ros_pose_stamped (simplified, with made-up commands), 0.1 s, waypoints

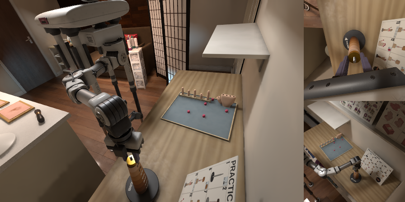R 734 -389 234, 1 -1 -100, 90 44 0, 34. Base. Camera 1012 -512 680, -57 56 -60, 76 63 -14
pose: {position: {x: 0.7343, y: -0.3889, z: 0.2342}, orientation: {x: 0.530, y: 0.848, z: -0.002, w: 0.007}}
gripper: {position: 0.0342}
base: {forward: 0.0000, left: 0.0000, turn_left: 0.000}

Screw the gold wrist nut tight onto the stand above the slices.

pose: {position: {x: 0.7331, y: -0.3901, z: 0.2341}, orientation: {x: 0.847, y: 0.531, z: 0.003, w: 0.003}}
gripper: {position: 0.0000}
base: {forward: 0.0007, left: 0.0001, turn_left: 0.000}
